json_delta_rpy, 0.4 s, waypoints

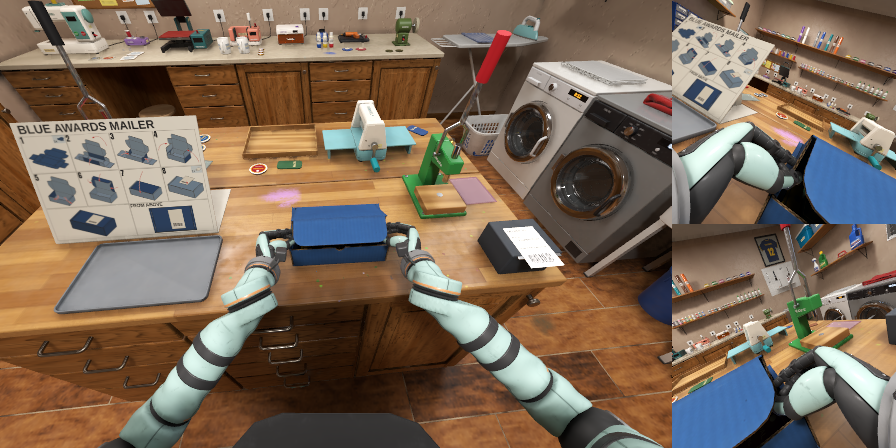R 517 -110 87, 63 68 -37, 74 -68 1, 13, tips 15 25 105, 18 52 106, 3 48 105. L 506 105 87, 69 -61 -38, -66 -75 0, 6, tips 14 -26 106, 19 -47 107, 3 -44 105. Base. Head 0 42. Camera 115 0 540, 69 0 -73, 0 -100 0

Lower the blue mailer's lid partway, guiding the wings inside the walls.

{"right": {"position": {"x": 0.5, "y": 0.6, "z": -0.3}, "rotation": {"roll": 0.0, "pitch": 0.0, "yaw": 0.1}, "grip": 0.33, "thumb": {"thumb_x": -1.8, "thumb_y": -3.9, "thumb_z": -0.6}, "index": {"index_x": 0.0, "index_y": 8.8, "index_z": -2.1}, "middle": {"middle_x": 0.0, "middle_y": 9.7, "middle_z": 0.1}}, "left": {"position": {"x": 0.4, "y": -1.2, "z": -1.2}, "rotation": {"roll": 0.0, "pitch": 0.2, "yaw": -0.4}, "grip": 0.00, "thumb": {"thumb_x": 0.4, "thumb_y": -9.9, "thumb_z": -2.8}, "index": {"index_x": -1.0, "index_y": 7.0, "index_z": -2.0}, "middle": {"middle_x": 0.1, "middle_y": 0.9, "middle_z": -0.4}}, "base": {"forward": -0.1, "left": 0.0, "turn_left": 0.0}, "head": {"pan": 0.0, "tilt": 0.2}}
